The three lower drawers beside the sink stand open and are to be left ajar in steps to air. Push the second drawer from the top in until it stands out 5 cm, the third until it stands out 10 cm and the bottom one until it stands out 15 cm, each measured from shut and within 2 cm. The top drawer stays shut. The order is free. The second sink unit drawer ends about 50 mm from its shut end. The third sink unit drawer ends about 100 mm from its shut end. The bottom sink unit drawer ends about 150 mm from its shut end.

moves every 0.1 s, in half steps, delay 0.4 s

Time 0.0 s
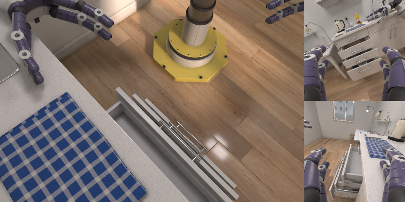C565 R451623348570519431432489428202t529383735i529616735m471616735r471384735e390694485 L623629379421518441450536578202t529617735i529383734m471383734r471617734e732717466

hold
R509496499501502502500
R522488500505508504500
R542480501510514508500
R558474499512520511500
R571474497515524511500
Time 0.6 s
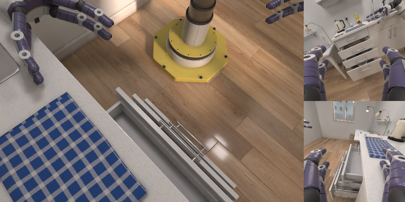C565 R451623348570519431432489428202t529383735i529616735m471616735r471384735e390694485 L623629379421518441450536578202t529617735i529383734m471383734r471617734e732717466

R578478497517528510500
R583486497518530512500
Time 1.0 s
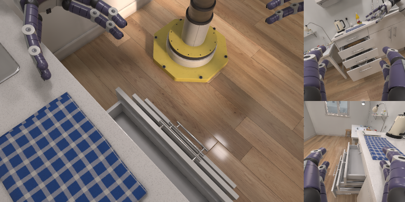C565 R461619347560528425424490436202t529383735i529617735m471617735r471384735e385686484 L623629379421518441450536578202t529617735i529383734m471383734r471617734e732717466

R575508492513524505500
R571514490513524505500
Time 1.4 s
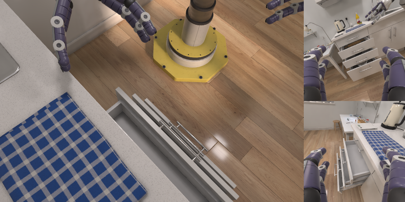C565 R477617346539543418411493454202t529383735i529617735m471617735r471383735e378662475 L623629379421518441450536578202t529617735i529383734m471383734r471617734e732717466

R561526490514522503500
R561528490514520503500
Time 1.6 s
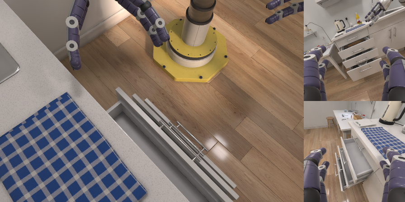C565 R485619345529548417407494463202t529383735i529617735m471617735r471383735e377648469 L623629379421518441450536578202t529617735i529383734m471383734r471617734e732717466

R558534489513522501500
R558538485513524501500
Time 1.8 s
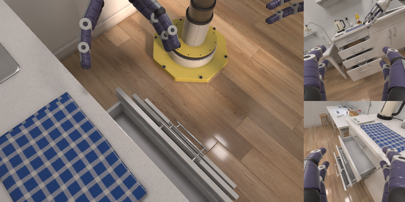C565 R491621344521552417404495472202t529383735i529617735m471617735r471383735e378634462 L623629379421518441450536578202t529617735i529383734m471383734r471617734e732717466

R559542484514522500500e575388425
R561548483513524498500e586400420
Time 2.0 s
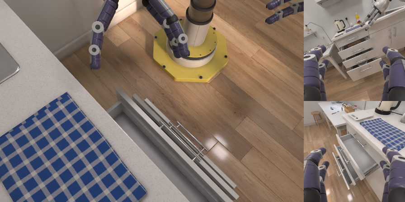C565 R498624343513556418402496481202t529383735i529617735m471617735r471383735e381618454 L623629379421518441450536578202t529617735i529383734m471383734r471617734e732717466

R561554480513524498500e594410418
R562562477513526498500e603422417
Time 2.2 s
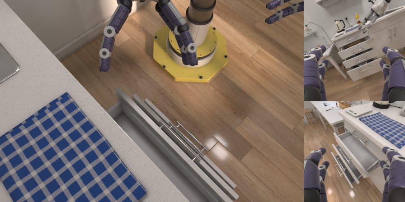C565 R504628342506560420401497490202t529383735i529617735m471617735r471383735e387604447 L623629379421518441450536578202t529617735i529383734m471383734r471617734e732717466

R560568474515528497500e609438415
R562578470514528495500e611458414
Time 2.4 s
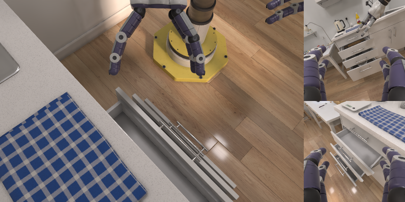C565 R510633340499564423400498500202t529383735i529617735m471617735r471383735e395591439 L623629379421518441450536578202t529617735i529383734m471383734r471617734e732717466

R556580469514526495500e603478420
R551584468513524494500e596494427
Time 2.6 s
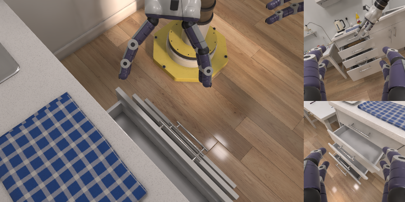C565 R516640337491567427401498511202t529383735i529617735m471617735r471383735e406581429 L623629379421518441450536578202t529617735i529383734m471383734r471617734e732717465

R547588463513522494500e585510432
R542588462510522493500e576522438
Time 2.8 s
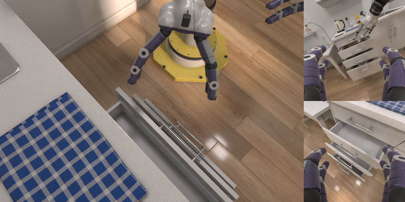C565 R523648335484572432403499523202t529383735i529617735m471617735r471383735e419573420 L623629379422519441450536578202t529617735i529383734m471383734r471617734e732717465

R534588462510520493500e564532444
R528582464509516492500e553536454
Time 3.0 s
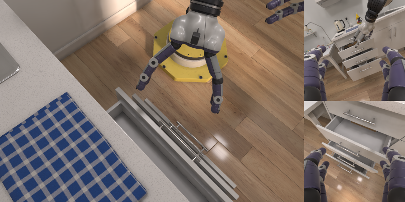C565 R528657332477575438406499534202t529383735i529617735m471617735r471383735e432570410 L623629379421519441450536578202t529617735i529383734m471383734r471617734e732717465

R522570468507512493500e537534465
R515556473504508495500e524530474
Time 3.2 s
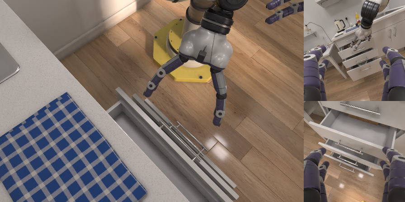C565 R533667328473578444410499543202t529383735i529617735m471617735r471383735e443570402 L623629379421519441450536578202t529617735i529383734m471383734r471617734e732717465

R508536480501504494500e507522485
R502520489499502496500
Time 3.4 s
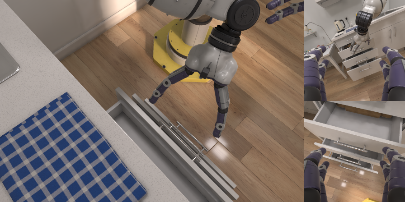C565 R537677324469581450414499551202t529383735i529617735m471617735r471383735e452574396 L623629379421519441450536578202t529617735i529383734m471383734r471617734e732717465

R499506496
R499502498
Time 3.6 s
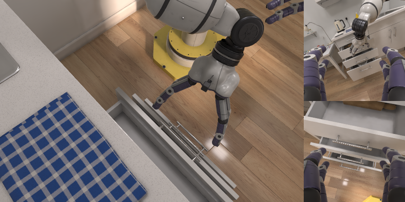C565 R539685321468583454417498556202t529383735i529617735m471617735r471383735e458577391 L623629379421519441450536578202t529617735i529383734m471383734r471617734e732717465

hold
hold
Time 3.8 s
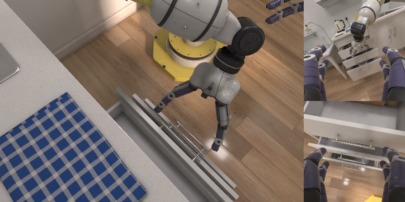C565 R540688319468584456418499558202t529383735i529617735m471617735r471383735e460580389 L623629379421518441450536578202t529617735i529383734m471383734r471617734e732717466

R488498489
R477498477
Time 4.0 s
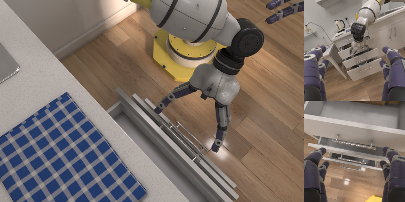C565 R540689319468584455418500558202t529383735i529617735m471617735r471383735e460580388 L623629379421518441450536578202t529617735i529383734m471383734r471617734e732717466

R473500475502500499500
R475500478
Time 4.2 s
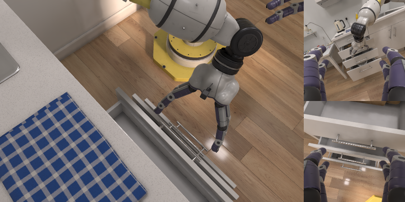C565 R540689319469584455418500557202t529383735i529617735m471617735r471383735e460580388 L623629379421518441450536578202t529617735i529383734m471383734r471617734e732717466

R478498481e481510504
R479498480
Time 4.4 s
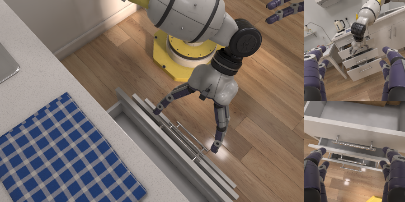C565 R538689317469583455418500557202t529383735i529617735m471617735r471383735e459580389 L623629379421518441450536578202t529617735i529383734m471383734r471617734e732717466

R479500480
R478500479
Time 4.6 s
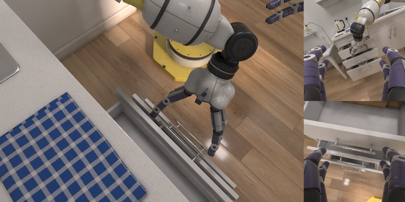C565 R536689314469584456418500557202t529383735i529617735m471617735r471383735e457581389 L623629379421518441450536578202t529617735i529383734m471383734r471617734e732717466

R478500481
R478500481
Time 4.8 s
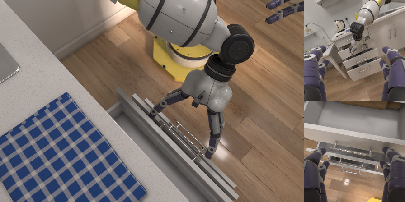C565 R533689312469584456418500557202t529383735i529616735m471617735r471383735e455582390 L623629379421518441450536578202t529617735i529383734m471383734r471617734e732717466

R476500480
R476500480
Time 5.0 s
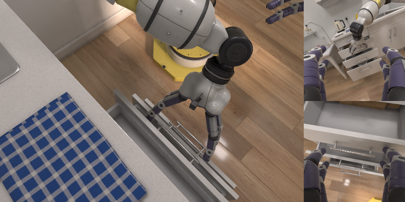C565 R531689310469584456419500558202t529383735i529617735m471617735r471383735e454582390 L623629379421518441450536578202t529617735i529383734m471383734r471617734e732717466

R478498479
R479498480i500502499e482508505
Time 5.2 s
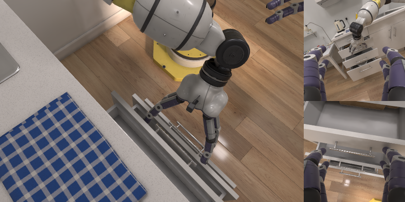C565 R529689308469584456419500558202t529383735i529616735m471617735r471383735e453582390 L623629379421518441450536578202t529617735i529383734m471383734r471617734e732717466

R479498480e479512505
R476500480
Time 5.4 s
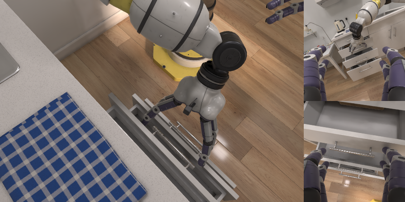C565 R527689306468584456419500558202t529383735i529616735m471617735r471383735e452583391 L623629379421518441450536578202t529617735i529383734m471383734r471617734e732717466

R478500479
R478498479i500503499
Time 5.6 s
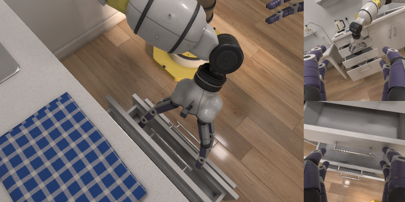C565 R525688304468584456419500558202t529383735i529616735m471617735r471383735e451583391 L623629379421518441450536578202t529617735i529383734m471383734r471617734e732717466

R478498481
R476498480498496501500
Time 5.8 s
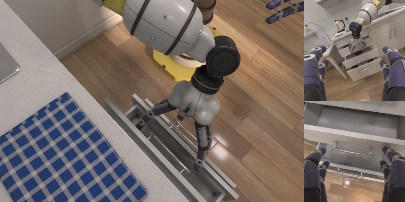C565 R523688302469584456419500558202t529383735i529616735m471617735r471383735e449584391 L623629379421518441450536578202t529617735i529383734m471383734r471617734e732717466

R476500480
R476498480
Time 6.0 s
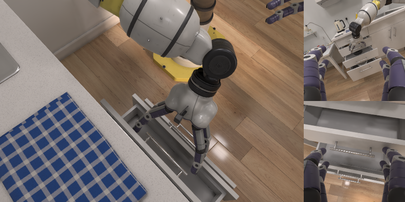C565 R521688300469584456419500558202t529383735i529616734m471617735r471383735e448585392 L623629379421518441450536578202t529617735i529383734m471383734r471617734e732717466

R480498482
R484500484
